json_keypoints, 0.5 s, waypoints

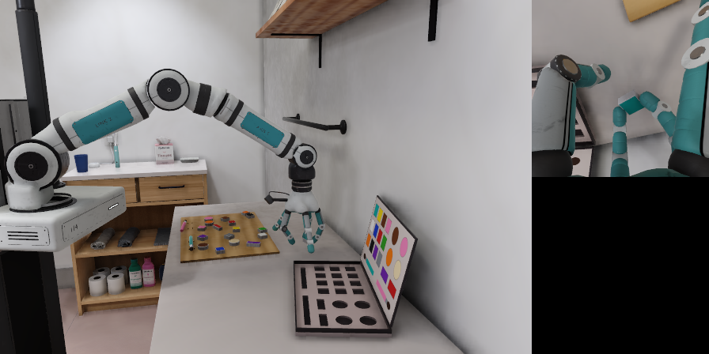R 684 260 58, 0 0 -100, 84 54 0, 48, tips 0 -31 146, 105 -34 137, 20 25 146, -20 25 146, -108 -35 134. Base. Camera 717 -851 474, -12 97 -20, 99 12 -2
{"arm": {"points": [684.9, 260.2, 177.6, 656.1, 241.7, 57.8, 712.8, 278.5, 57.5], "thumb": [0.0, -31.0, 145.7], "index": [104.5, -33.9, 136.5], "middle": [19.9, 25.4, 146.4], "ring": [-19.8, 25.5, 146.4], "little": [-107.5, -34.7, 134.2]}, "base": [0.0, 0.0, 0.000]}

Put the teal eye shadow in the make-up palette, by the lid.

{"arm": {"points": [762.1, 178.6, 177.4, 729.4, 171.8, 57.5, 794.2, 185.2, 57.3], "thumb": [0.0, -30.9, 145.8], "index": [108.5, -35.4, 132.9], "middle": [18.8, 25.8, 145.9], "ring": [-18.7, 25.9, 145.9], "little": [-108.1, -35.4, 133.7]}, "base": [-0.3, -0.1, 0.000]}
